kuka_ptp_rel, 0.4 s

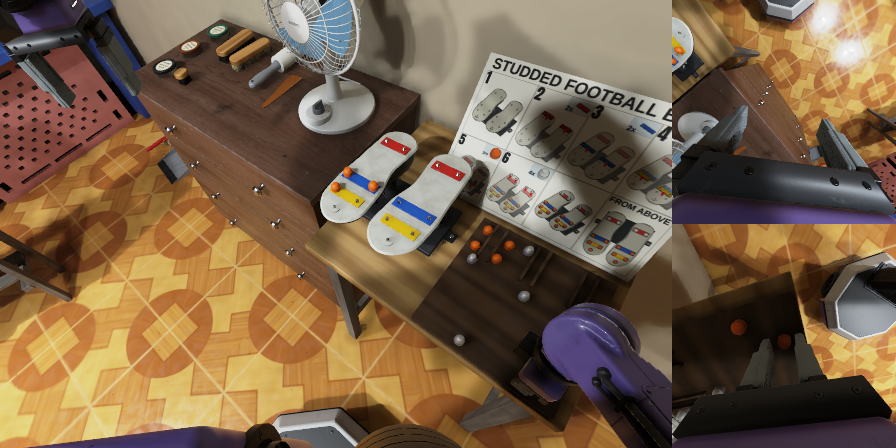R joints 101 134 45 127 -98 -79 -14, 193 -484 35, 0 0 -100, -62 78 0, 31. L joints 140 -3 23 61 17 -97 51, 588 100 417, 0 0 -100, 0 100 0, 94. Torso joints 811. Base. Camera 111 -238 681, 56 5 -83, -10 -99 -13

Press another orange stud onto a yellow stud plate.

R: PTP_REL {A1 -0.66, A2 -1.46, A3 -0.84, A4 -0.86, A5 -0.76, A6 2.11, A7 0.15}
L: PTP_REL {A1 -0.06, A2 -0.01, A3 0.00, A4 -0.05, A5 0.00, A6 -0.01, A7 0.00}
